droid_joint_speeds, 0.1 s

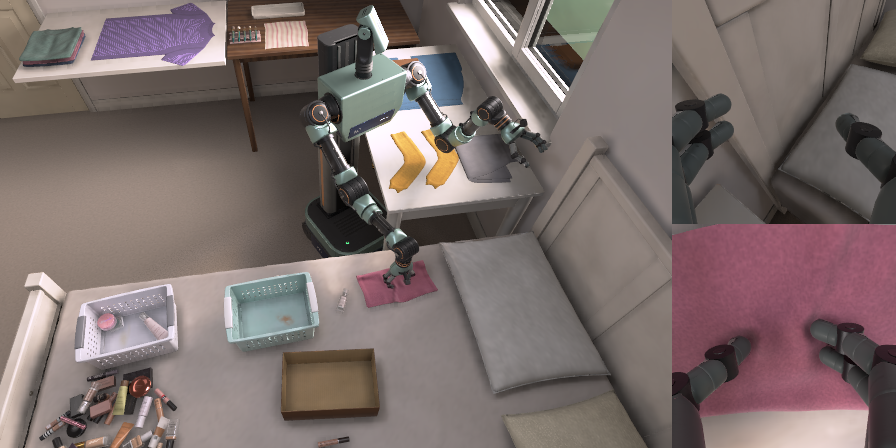R joints 44 -2 47 -3 -91 111, 634 -220 641, 1 -2 -100, -33 -94 2, 49, tips 0 -34 146, 12 28 147, -12 35 146. L joints 40 13 116 0 -90 90, 663 329 1066, 90 19 -39, 14 -98 -16, 80, tips 0 49 145, 12 -48 146, -12 -48 147. Torso joints 559. Base. Camera 1192 -892 2131, -50 34 -80, 56 83 0

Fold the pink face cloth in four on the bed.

[0.00, 0.00, 0.00, 0.00, 0.00, 0.00, 0.64, 0.000, 0.000, 0.000, 0.000, 0.000, 0.000, 0.000, 0.000, 0.000, 0.00, 0.00, 0.00, 0.00, 0.00, 0.00, 0.36, 0.000, 0.000, 0.000, 0.000, 0.000, 0.000, 0.000, 0.000, 0.000, 0.000, 0.000, 0.000, 0.00]
